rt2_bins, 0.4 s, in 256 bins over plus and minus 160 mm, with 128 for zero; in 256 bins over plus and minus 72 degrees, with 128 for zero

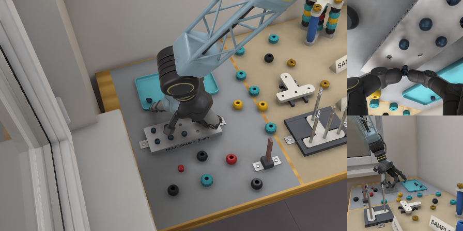R 653 337 807, 28 -15 -95, 69 71 9, 8, tips 0 -17 158, 30 111 168, 0 14 160, -30 110 168. Base. Camera -47 462 1715, 62 -6 -78, -19 -98 -8

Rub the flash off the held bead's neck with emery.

0 128 128 128 128 128 128 231 128 126 128 128 134 124 128 130 128 128 135 123 128 128 128
